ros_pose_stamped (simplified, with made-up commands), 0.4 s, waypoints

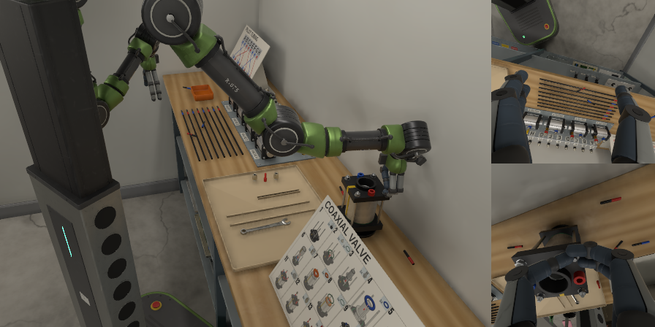R 523 -610 1029, 0 0 -100, -74 -67 0, 0, tips 0 -8 129, 12 0 126, -12 13 132. L 414 319 1136, 0 0 -100, 42 91 0, 126, tips 0 75 145, 12 -74 147, -12 -74 147. Base. Camera -518 -900 1780, 65 52 -55, 63 -78 1
right_pose: {position: {x: 0.5225, y: -0.6098, z: 1.0290}, orientation: {x: -0.914, y: 0.406, z: 0.003, w: 0.001}}
right_gripper: {position: 0.0000}
right_thumb: {thumb_x: 0.0000, thumb_y: -0.0077, thumb_z: 0.1286}
right_index: {index_x: 0.0115, index_y: 0.0000, index_z: 0.1263}
right_middle: {middle_x: -0.0115, middle_y: 0.0131, middle_z: 0.1315}
left_pose: {position: {x: 0.4142, y: 0.3193, z: 1.1358}, orientation: {x: 0.216, y: 0.976, z: 0.000, w: 0.001}}
left_gripper: {position: 0.1261}
left_thumb: {thumb_x: 0.0000, thumb_y: 0.0752, thumb_z: 0.1454}
left_index: {index_x: 0.0115, index_y: -0.0741, index_z: 0.1465}
left_middle: {middle_x: -0.0115, middle_y: -0.0741, middle_z: 0.1465}
base: {forward: 0.0000, left: 0.0000, turn_left: 0.000}

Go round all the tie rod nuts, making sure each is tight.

right_pose: {position: {x: 0.5211, y: -0.6109, z: 1.0287}, orientation: {x: -0.893, y: 0.451, z: 0.002, w: 0.001}}
right_thumb: {thumb_x: 0.0000, thumb_y: 0.0083, thumb_z: 0.1165}
right_index: {index_x: 0.0115, index_y: -0.0046, index_z: 0.1230}
right_middle: {middle_x: -0.0115, middle_y: -0.0055, middle_z: 0.1210}
left_pose: {position: {x: 0.4141, y: 0.3193, z: 1.1359}, orientation: {x: 0.216, y: 0.976, z: 0.000, w: 0.001}}
base: {forward: -0.0001, left: -0.0001, turn_left: 0.000}
